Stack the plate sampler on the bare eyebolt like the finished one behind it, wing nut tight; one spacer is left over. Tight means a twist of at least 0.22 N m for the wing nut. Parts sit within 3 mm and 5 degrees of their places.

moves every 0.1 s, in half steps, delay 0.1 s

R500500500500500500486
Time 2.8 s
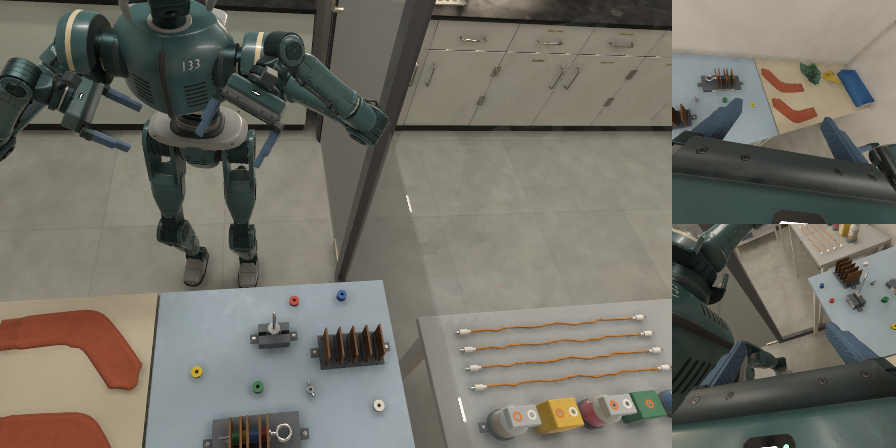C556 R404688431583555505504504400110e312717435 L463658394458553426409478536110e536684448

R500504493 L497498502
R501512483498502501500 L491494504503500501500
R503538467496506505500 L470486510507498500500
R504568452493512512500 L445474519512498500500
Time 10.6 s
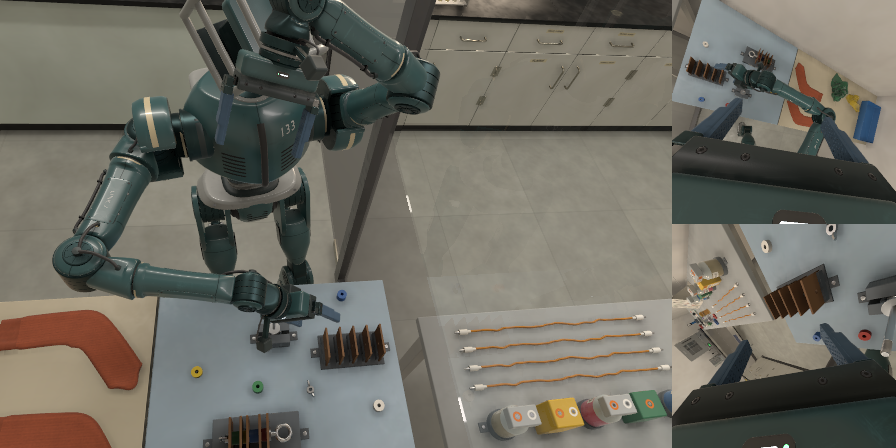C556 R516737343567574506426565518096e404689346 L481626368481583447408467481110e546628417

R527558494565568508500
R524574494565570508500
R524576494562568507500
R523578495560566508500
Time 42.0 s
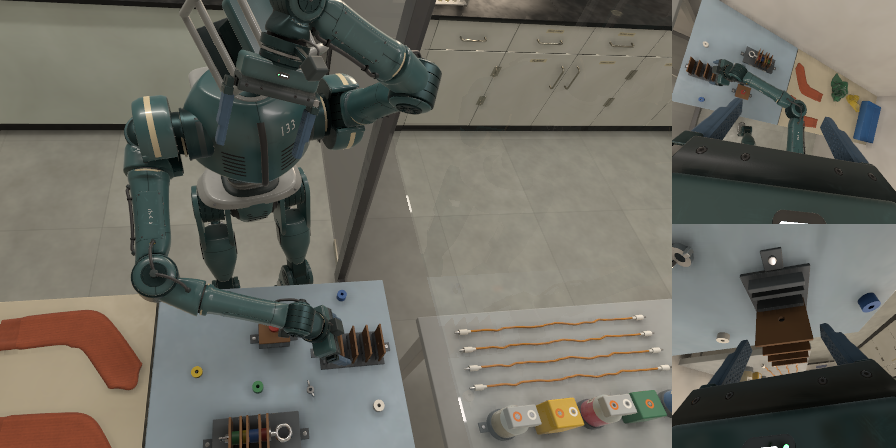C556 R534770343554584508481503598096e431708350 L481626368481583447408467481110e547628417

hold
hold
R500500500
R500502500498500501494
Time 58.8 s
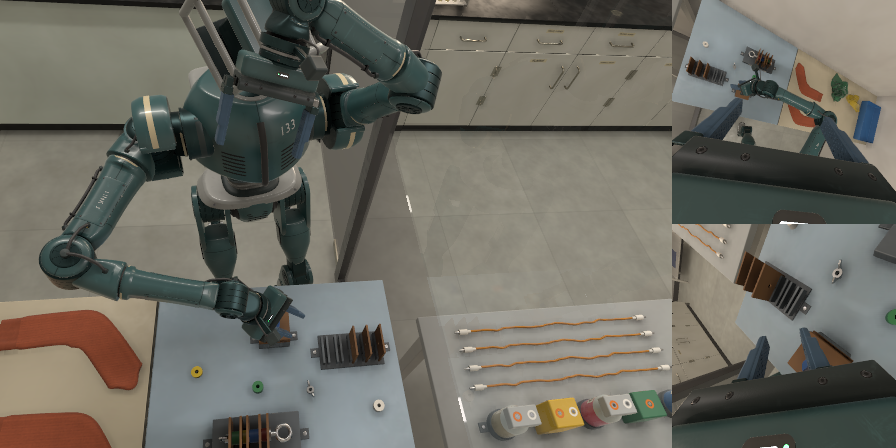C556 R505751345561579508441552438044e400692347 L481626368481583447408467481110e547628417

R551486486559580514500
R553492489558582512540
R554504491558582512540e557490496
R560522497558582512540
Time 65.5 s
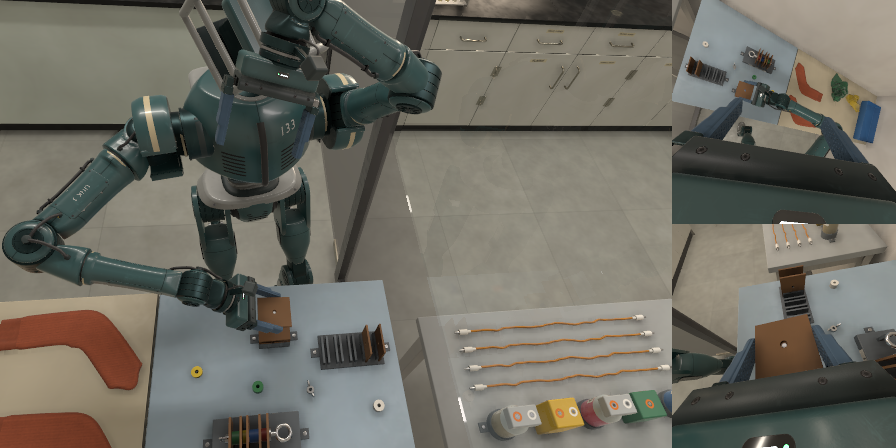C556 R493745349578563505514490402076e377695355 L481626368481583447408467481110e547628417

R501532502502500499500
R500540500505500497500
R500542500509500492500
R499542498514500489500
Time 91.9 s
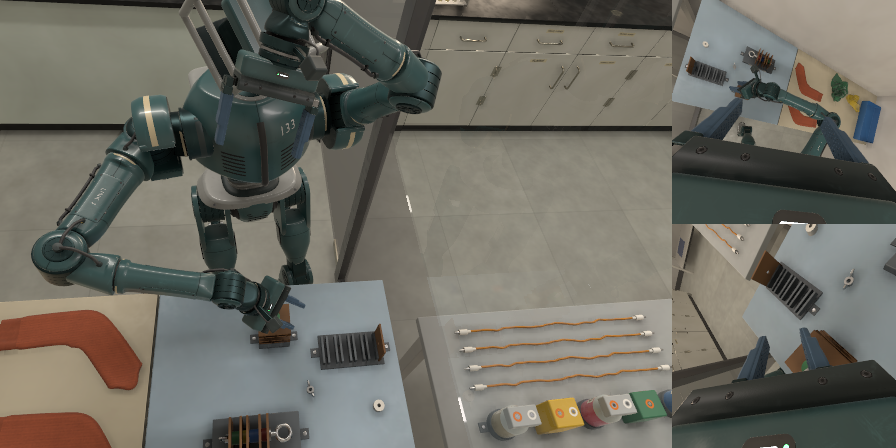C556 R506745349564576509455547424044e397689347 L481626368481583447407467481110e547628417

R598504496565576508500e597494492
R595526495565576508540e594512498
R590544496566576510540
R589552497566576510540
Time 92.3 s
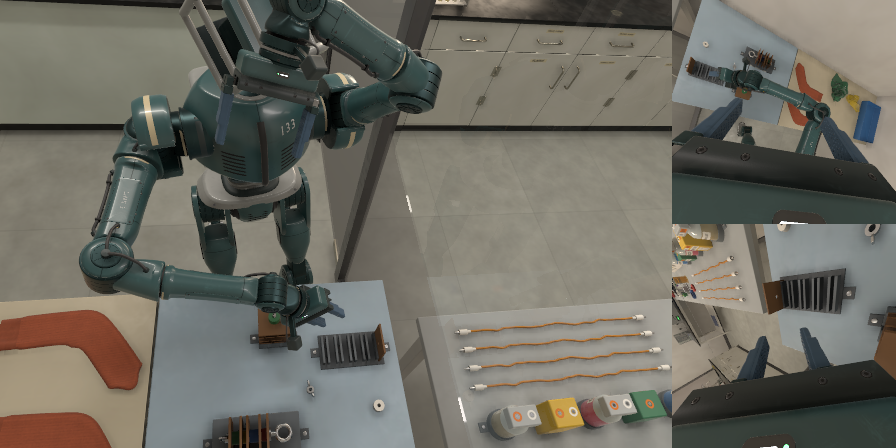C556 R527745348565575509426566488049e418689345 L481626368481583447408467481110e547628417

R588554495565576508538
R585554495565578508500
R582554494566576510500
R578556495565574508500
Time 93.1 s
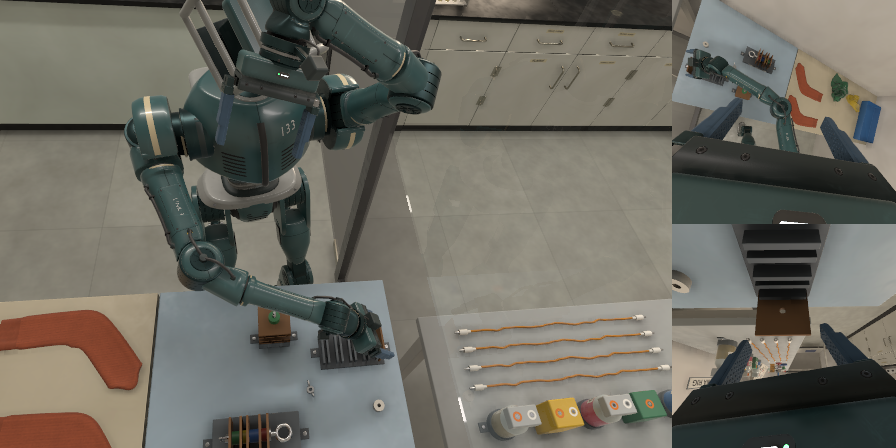C556 R560767346566575509475510596096e453705357 L481626368481583447408467481110e547628417

hold
R498504501503502501500
hold
R500500500
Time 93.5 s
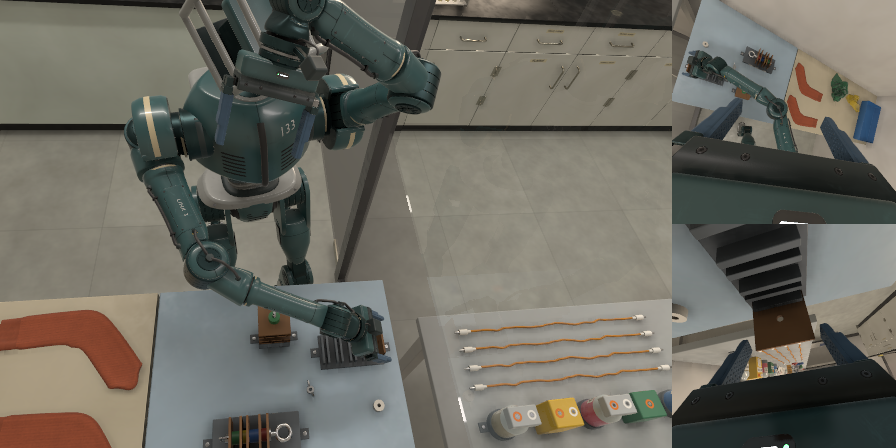C556 R560770346566574510486500599096e454707359 L481626368481583447408467481110e547628417

R500500500498500501494
R500506500
R500514500500500500492
R500530500
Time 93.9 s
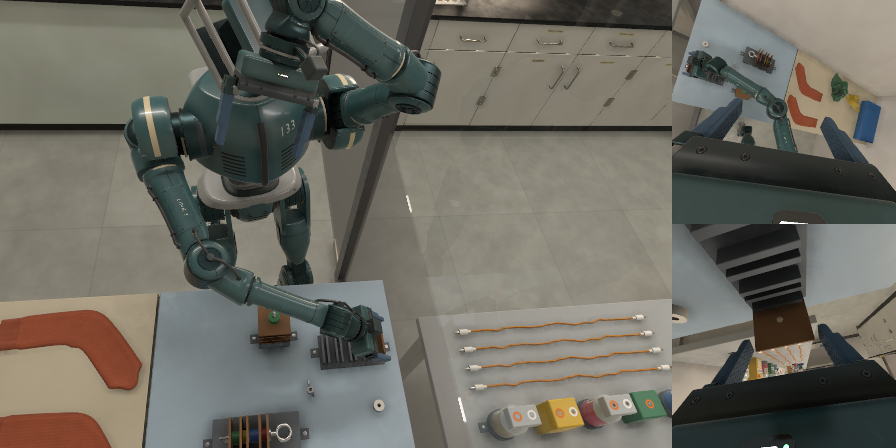C556 R560770346566575509486500599090e455707359 L481626368481583447408467481110e547628417

R500540500499500498497
R500536500
R500522500
R500510500
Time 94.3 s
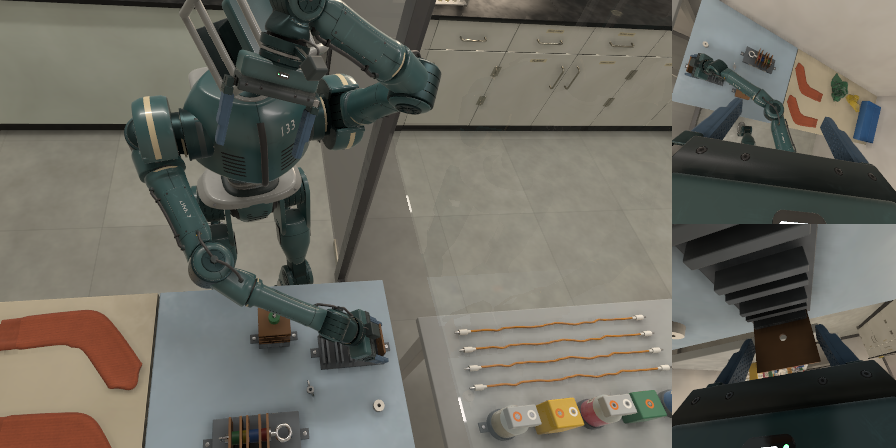C556 R560778346566574509486500599085e456712361 L481626368481583447408467481110e547628417

hold
hold
R500500500500500500460
R500500500500500500460
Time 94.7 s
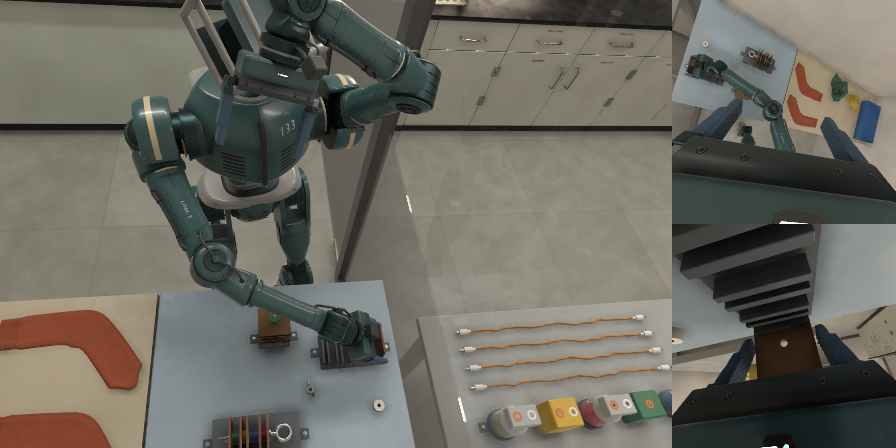C556 R560779346566574509486500599084e456713362 L481626368481583447408467481110e547628417

R500500500500500500460
R500500500500500500490
R500500500500500500490
R500500500500500500490
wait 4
R499492498
R499480498
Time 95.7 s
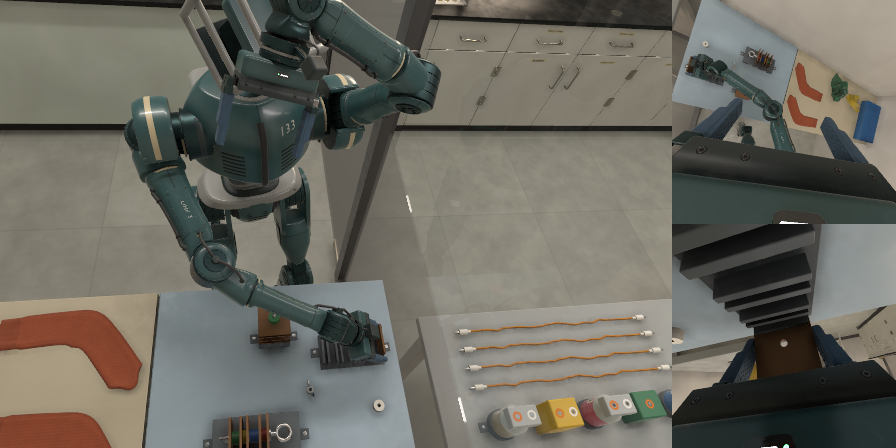C556 R560779346566574509486500599076e456713362 L481626368481583447408467481110e547628417

R499462498
R497448499498498501500
R487448499488488500500
R473452496476474496500
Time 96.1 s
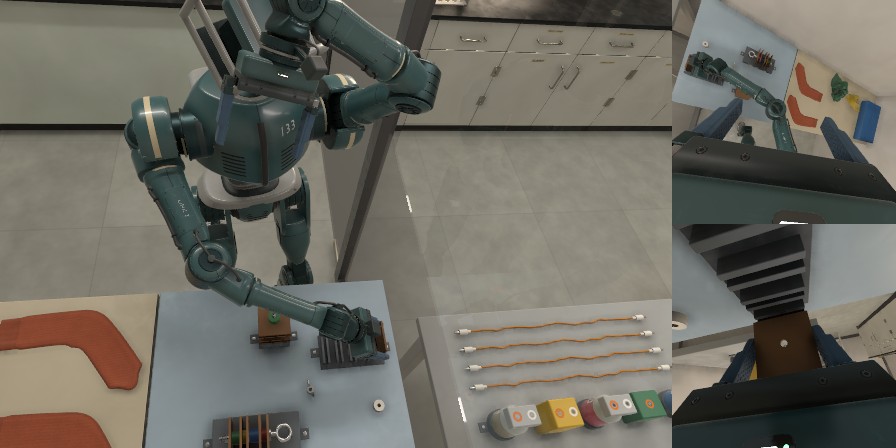C556 R560771346566574509486501599076e454708359 L481626368481583447408467481110e547628417

R453446495460456493500
R437436491447442492500
R429428489441436493500
R423424488438432493500
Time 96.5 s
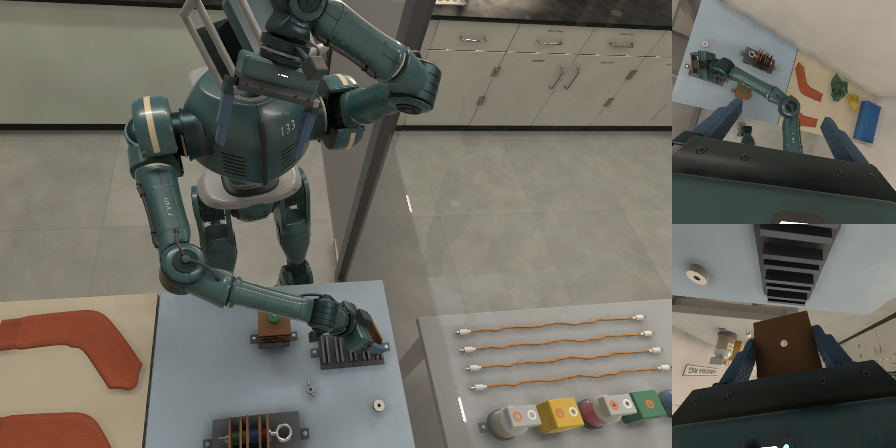C556 R551760345567574508459528587076e443699351 L481626368481583447408467481110e547628417

R421428489438432493500
R421436492438432493500
R421454496436430494500
R422474501436430494500
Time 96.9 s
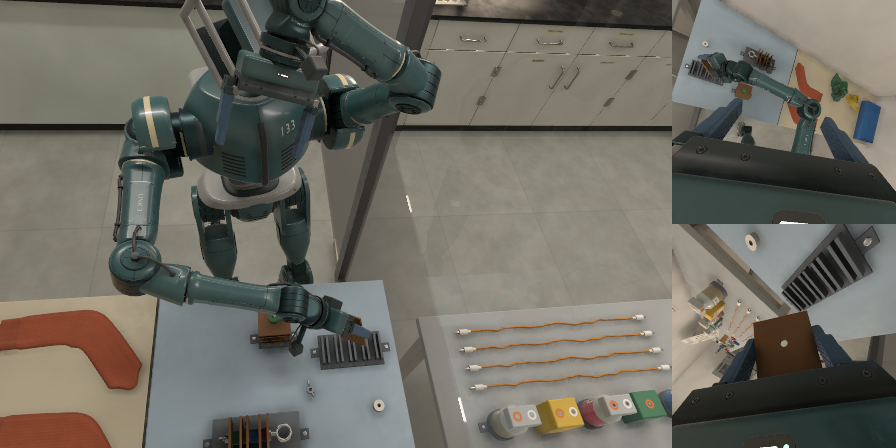C556 R534744343567574506429561537076e424689346 L481626368481583447408467481110e547628417

R424492504438432493500
R425502506436432494500
R430506510437434495500e431494507
R434506512437432495500e434492509
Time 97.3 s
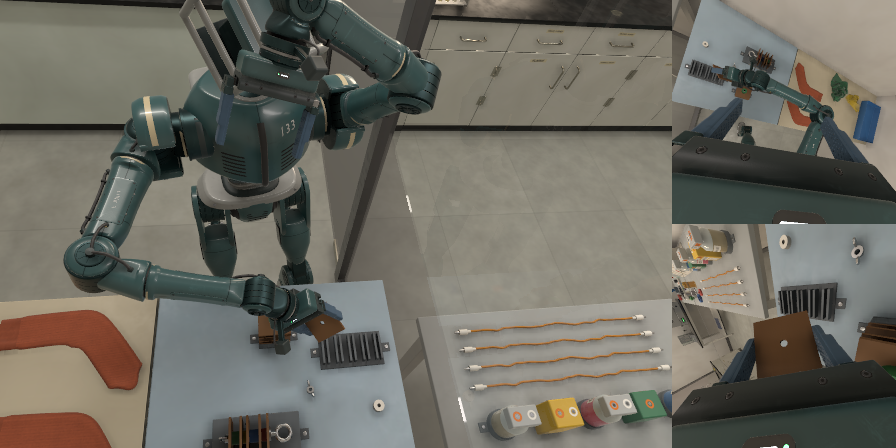C556 R518741343567574505431565469076e407688345 L481626368481583447408467481110e547628417

R438506512437432495500
R439506513436432497500
R440506515436432497500
R442504514437432495500
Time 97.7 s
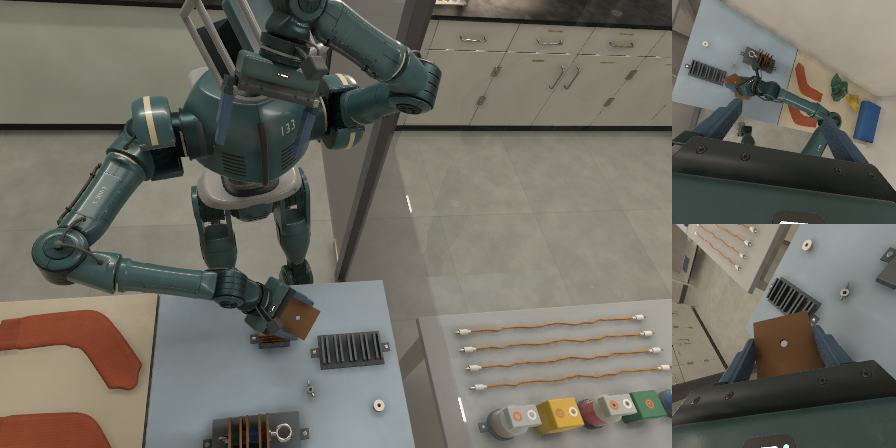C556 R504743346567574503462538416076e394687348 L481626368481583447408467481110e547628417

R450506511443436497500
R461506509448446498500e462494515
R477504508466464499500e477494508
R489502505483480499500e491496504
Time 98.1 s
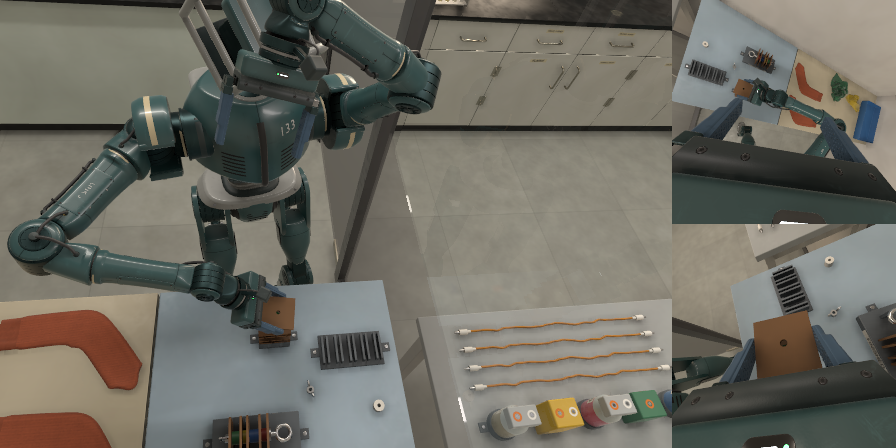C556 R493744349567574502505498400076e383687352 L481626368481583447408467481110e547628417

R497502502493492500500
hold
hold
hold
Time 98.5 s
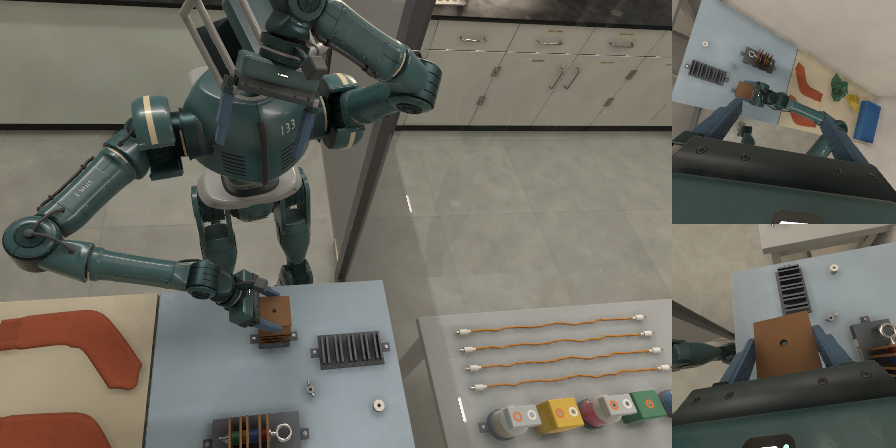C556 R492744349567574502514489402076e382687352 L481626368481583447408467481110e547628417

R500504500
R502512499
R503518501
R501522502
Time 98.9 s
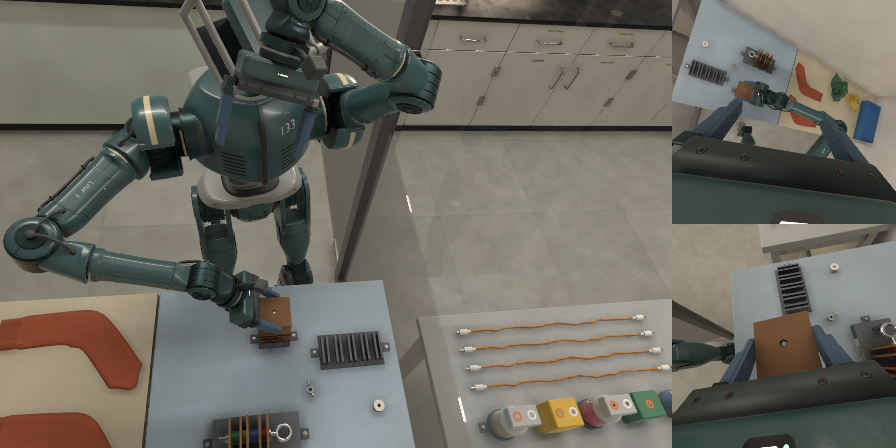C556 R492746349567574502514489402076e382687352 L481626368481583447408467481110e547628417

R501524502503500498500
R501524502507500496500
R500516500514500489500
R500506500519500485500
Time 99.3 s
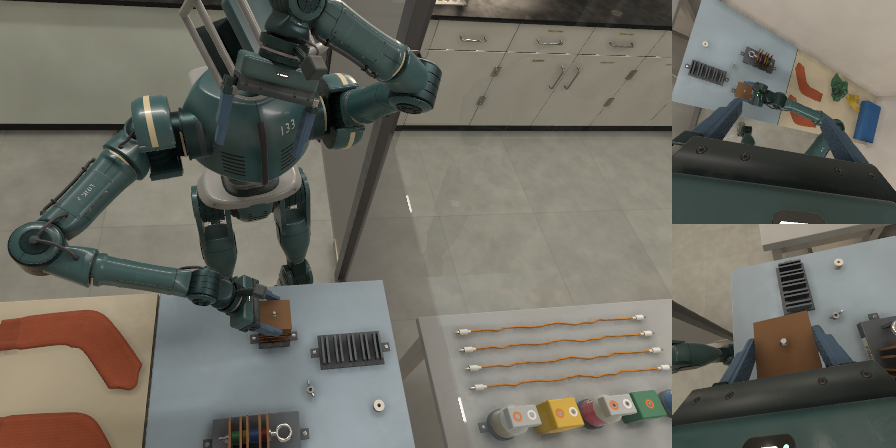C556 R492751350569572505514493401076e382690352 L481626368481583447408467481110e547628417

R499500498514500489500
hold
hold
hold
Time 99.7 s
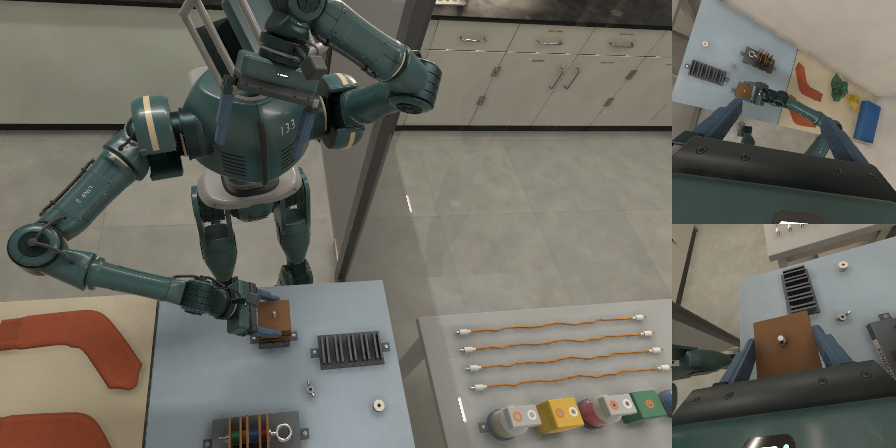C556 R492751349574567510514500401076e380694354 L481626368481583447408467481110e547628417

R500500500500500500517
hold
hold
hold
R500496500
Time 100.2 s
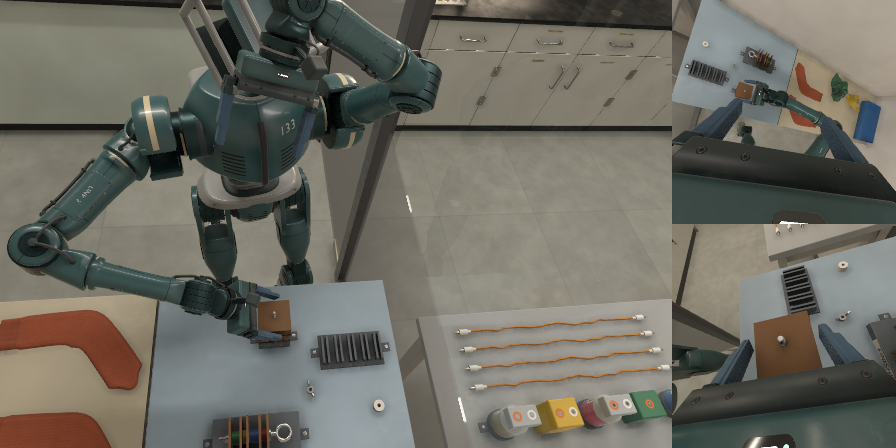C556 R492751349574567510514500401093e380694354 L481626368481583447408467481110e547628417

R500488500
R502472499
R505456497
R523456487
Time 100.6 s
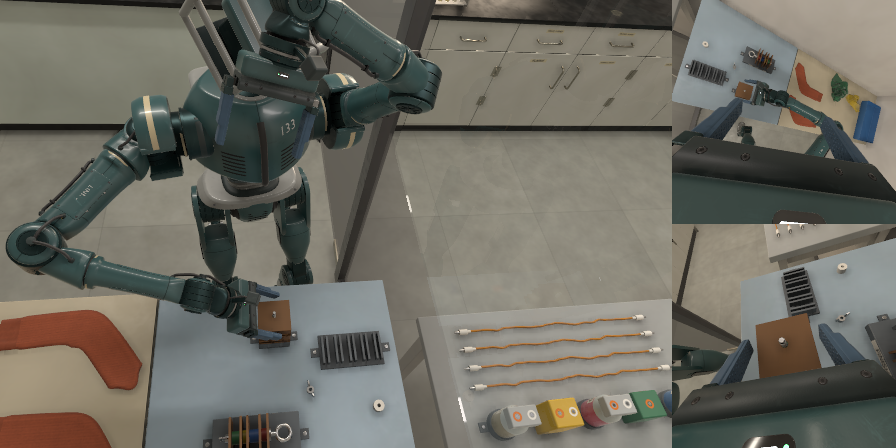C556 R492748349574567510514500401093e380693354 L481626368481583447408467481110e547628417

R546476472e545484478
R571504451501510504500e579490468
R586530430500524512500e606488465
R587554417500540519462e619488470
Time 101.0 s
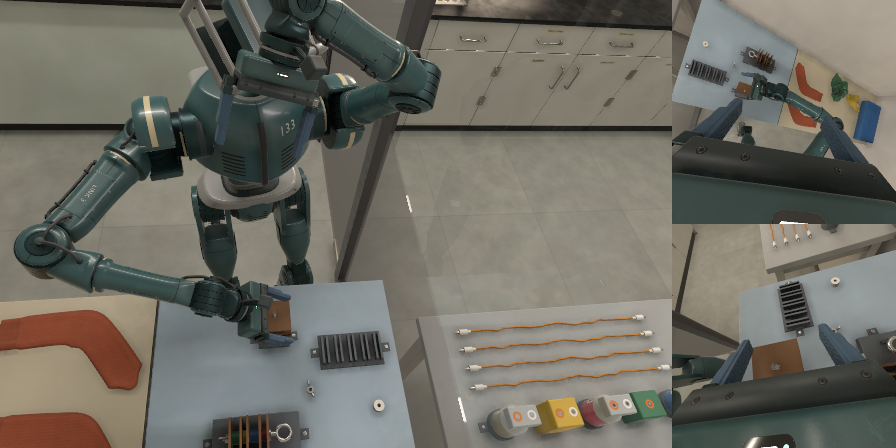C556 R501743343573567509511500401093e388690350 L481626368481583447408467481110e547628417

R573574414500556526500e624488479
R554586417502566529500
R536590424507572529500
R519586438507566526500
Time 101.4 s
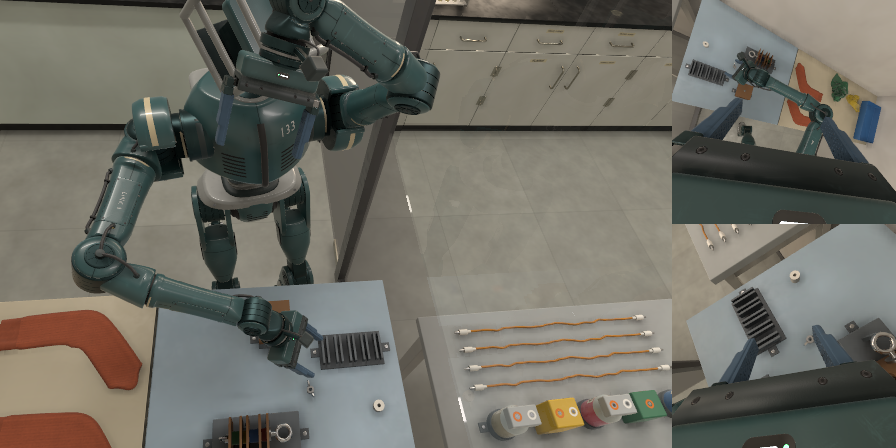C556 R517757326559579486475501403072e414688345 L481626368481583448407467481110e546629417

R499578458509550521500
R485560477506534513500
R478536493
R486516500501504502500
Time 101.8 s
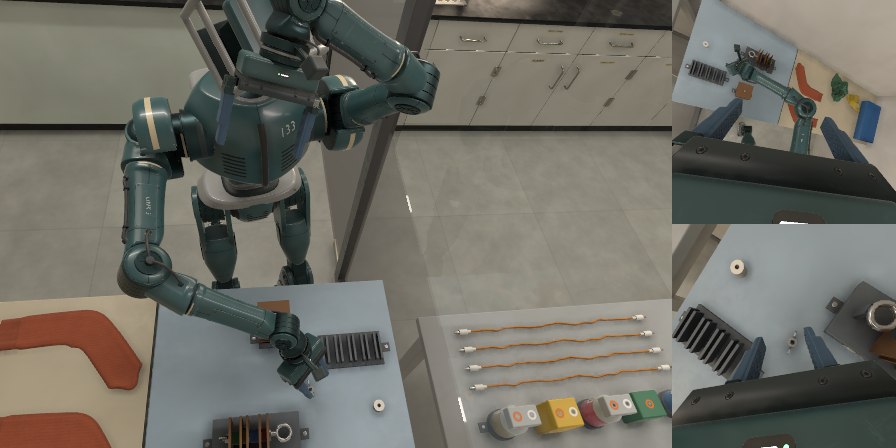C556 R518773317539588472441500419055e429695347 L481626368481583447408467481110e546628417

R492506503
R498502501
hold
hold
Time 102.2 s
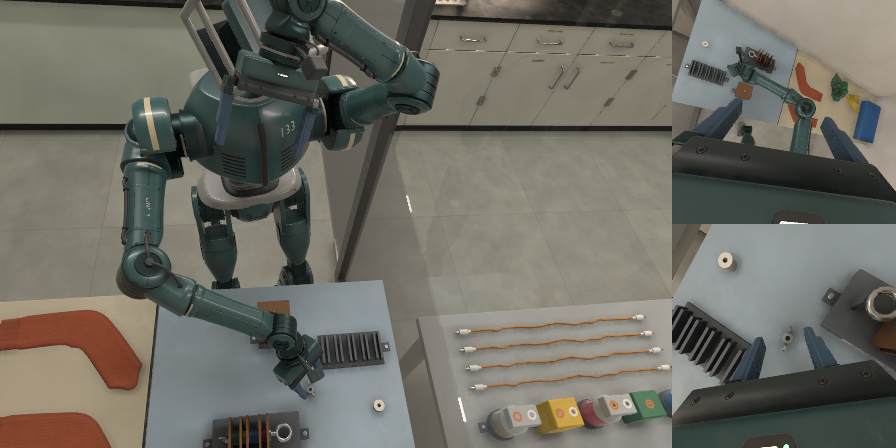C556 R516775317537588472440500420055e429696347 L481626368481583447408467481110e546629417

R502508499500500500489
R504518495
R506538494
R507552496
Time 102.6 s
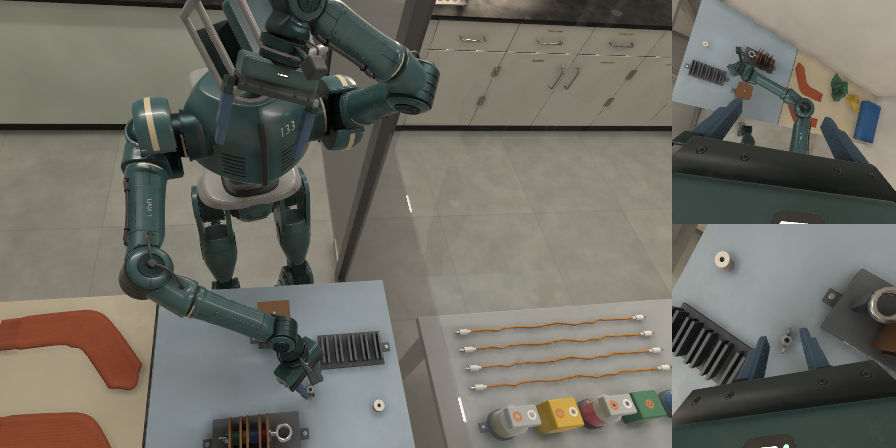C556 R517778316537588472440500420044e429697347 L481626368481583447408467481110e546629417

R503544498
R502526499
R500512500
hold
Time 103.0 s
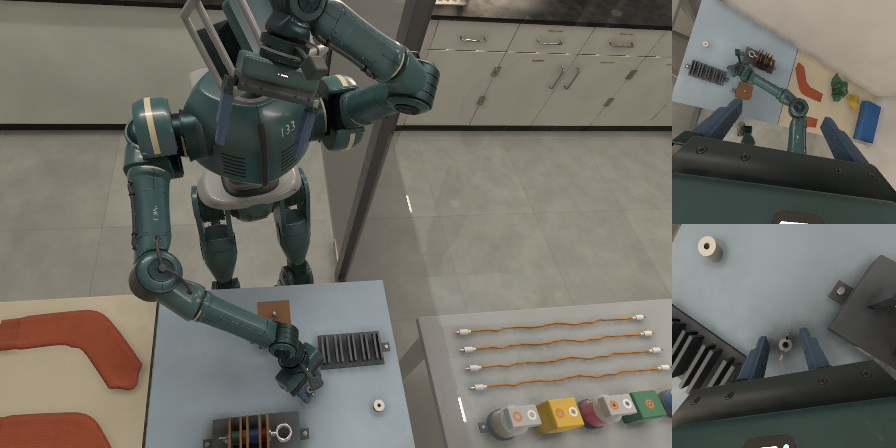C556 R517786316537588472440500420044e432703348 L481626368481583447408467481110e546629417

hold
R500500500500502500460
R499500498500502500460
R500500500500500500460
hold
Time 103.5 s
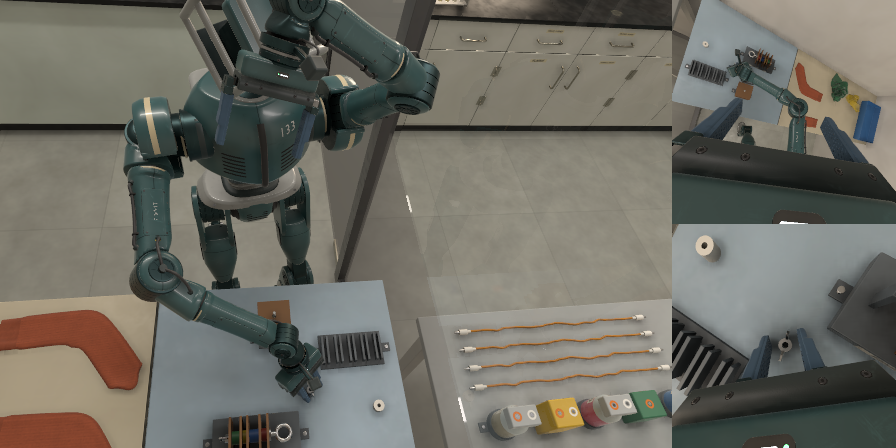C556 R517786316537588472439500421032e432703348 L481626368481583447408467481110e546629417

hold
hold
hold
hold
R500492500
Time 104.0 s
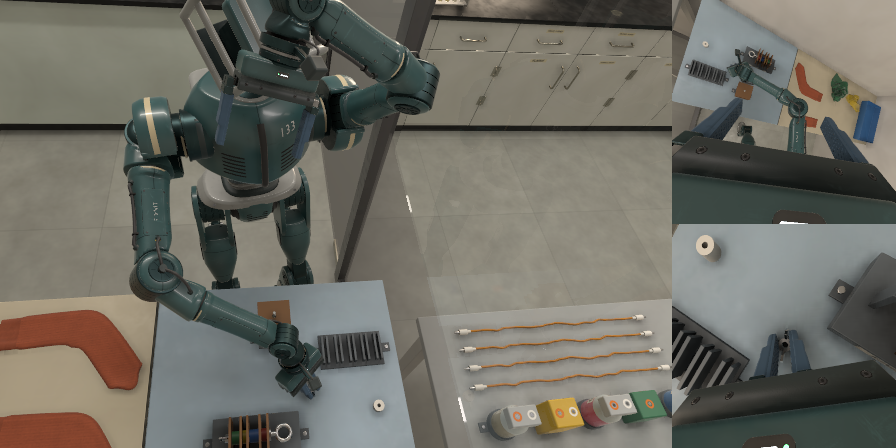C556 R517786316537588472439500420016e432703348 L481626368481583447408467481110e546629417

R499480498
R497452499500494500500e486464493
R489424502500486500500e472448487
R480396506500468500500e447438484
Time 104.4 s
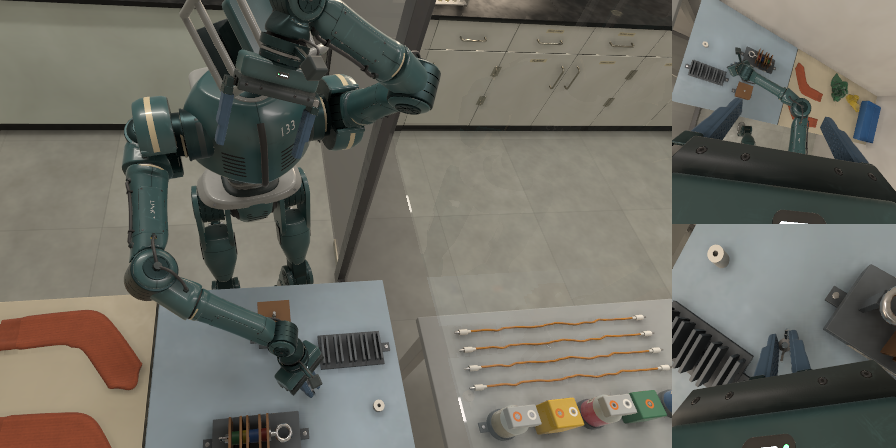C556 R517779315538588473442500419016e431700348 L481626368481583447408467481110e546628417

R468386514500448500500e425442487
R451382524500430500500
R432396539502424499500
R417414556502428499500
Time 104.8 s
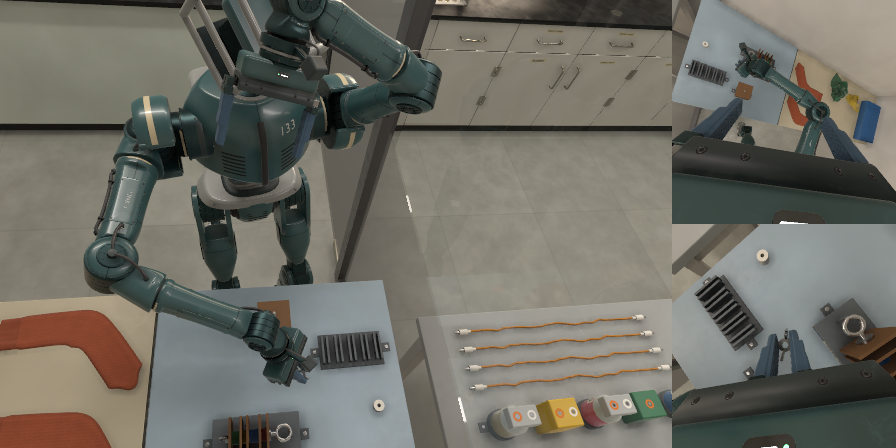C556 R506753321546588492485500401016e411686345 L481626368481583447408467481110e547628417

R411436572502442499500
R414456587500464500500
R420468593500484500500
R437482586501494502500e428480525
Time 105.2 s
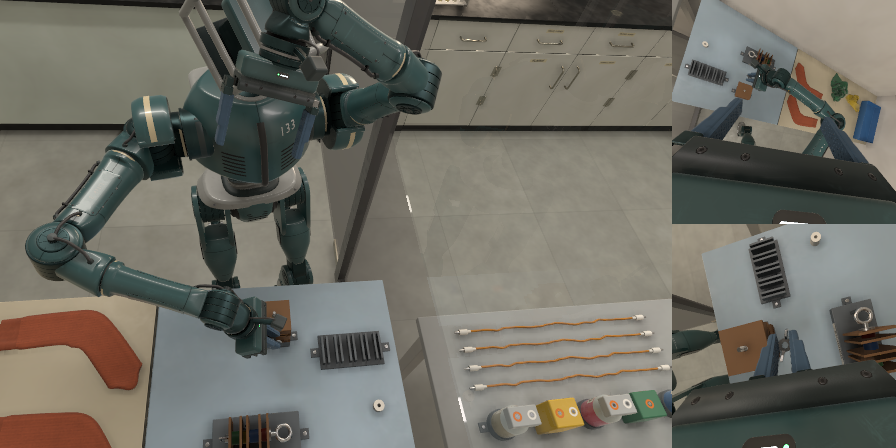C556 R490743335547588505512499401016e395683348 L481626368481583447408467481110e547628417

R456492572
R479500545
R495502522
hold
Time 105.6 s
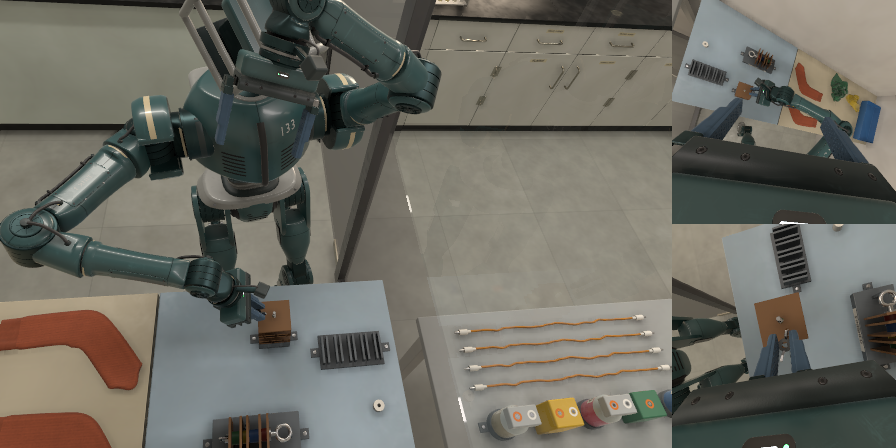C556 R483741348547588506514500401016e383680352 L481626368481583447408467481110e547628417

hold
hold
R508500502
R518502502
R531502504
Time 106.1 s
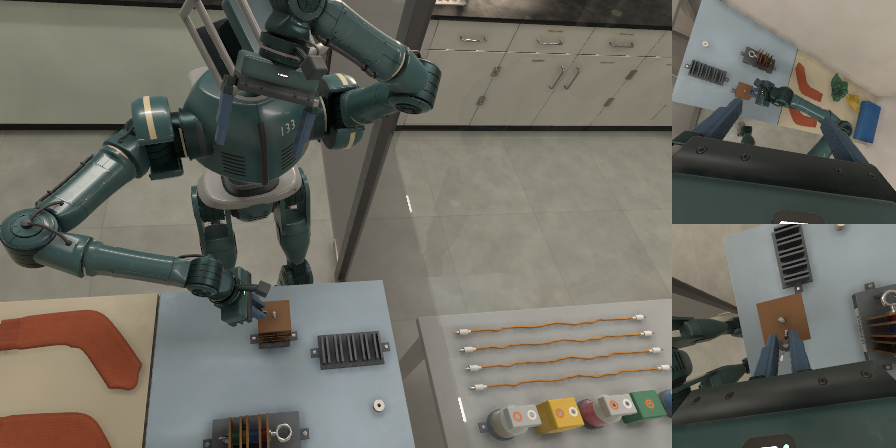C556 R483741348546588506514500401016e384680352 L481626368481583447408467481110e547628417

R538502504
R537502505
R525502502
R511504502
